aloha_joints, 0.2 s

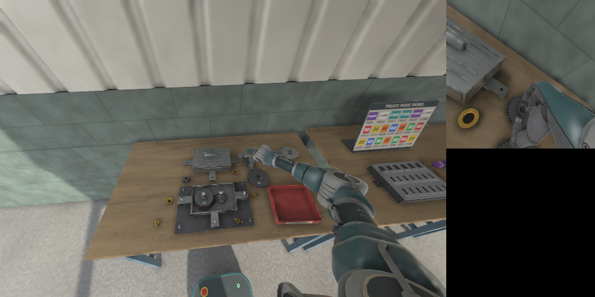R joints 51 39 -76 63 43 -33 46, 663 -242 851, 2 8 -100, 100 -6 2, 31, tips 15 14 107, 16 78 107, 6 43 72, -10 41 62, -22 40 57. Torso joints 848. Base. Head -8 47. Camera 134 -16 1569, 67 -9 -73, -14 -99 0
[0.892, 0.688, -1.327, 1.097, 0.748, -0.571, 0.811, 0.32, 0.015, 0.014, 0.107, 0.016, 0.078, 0.107, 0.006, 0.043, 0.072, -0.010, 0.041, 0.062, -0.022, 0.040, 0.057, 0.848, 0.000, 0.000, 0.000, -0.141, 0.819]

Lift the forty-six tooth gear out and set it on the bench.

[0.877, 0.734, -1.320, 1.315, 0.605, -0.704, 0.993, 0.30, 0.016, 0.017, 0.106, 0.016, 0.077, 0.108, 0.006, 0.044, 0.074, -0.010, 0.041, 0.065, -0.021, 0.040, 0.058, 0.847, 0.000, 0.000, 0.000, -0.140, 0.819]
